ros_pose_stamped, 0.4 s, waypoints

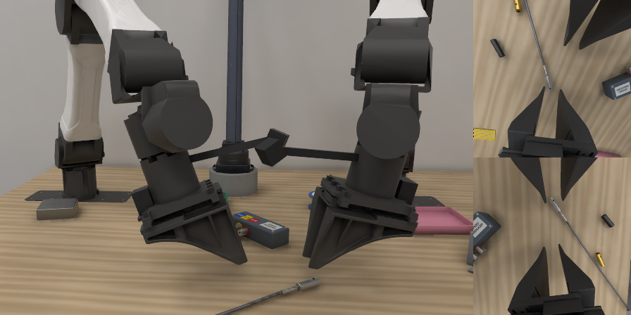R 401 25 890, 6 33 -94, 98 16 12, 24. L 407 114 891, 1 -23 -97, -99 -14 2, 26. Camera 920 43 1119, -98 -4 -21, -4 100 0
right_pose: {position: {x: 0.4010, y: 0.0248, z: 0.8904}, orientation: {x: -0.631, y: -0.757, z: -0.150, w: 0.086}}
right_gripper: {position: 0.0235}
left_pose: {position: {x: 0.4068, y: 0.1139, z: 0.8914}, orientation: {x: 0.750, y: -0.651, z: 0.078, w: 0.084}}
left_gripper: {position: 0.0260}

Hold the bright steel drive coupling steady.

right_pose: {position: {x: 0.3961, y: 0.0301, z: 0.8895}, orientation: {x: -0.627, y: -0.760, z: -0.147, w: 0.083}}
left_pose: {position: {x: 0.4067, y: 0.1140, z: 0.8916}, orientation: {x: 0.750, y: -0.652, z: 0.078, w: 0.084}}
